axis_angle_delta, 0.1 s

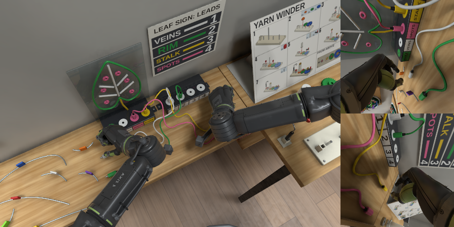R 564 -221 59, 4 -70 -71, 100 5 0, 9, tips 15 30 125, 16 64 126, 6 43 74, -10 40 66, -21 40 59. L 602 212 58, 11 70 -71, -99 15 0, 9, tips 16 -30 124, 15 -65 125, 6 -44 74, -10 -40 66, -21 -40 59. Base. Camera 265 149 858, 40 -19 -90, -45 -89 -1

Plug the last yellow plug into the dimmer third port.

right position: 0.0 0.0 -0.5; rotation: -0.85 -0.03 0.52 0.5; gripper: 0.9; thumb: 0.0 0.0 0.0; index: 0.0 0.0 0.0; middle: 0.0 0.0 0.0; ring: 0.0 0.0 0.0; little: 0.0 0.0 0.0
left position: 0.0 0.0 -0.4; rotation: 0.24 0.44 -0.86 0.2; gripper: 0.9; thumb: 0.0 0.0 0.0; index: 0.0 0.0 0.0; middle: 0.0 0.0 0.0; ring: 0.0 0.0 0.0; little: 0.0 0.0 0.0
base: 0.0 0.0 0.0
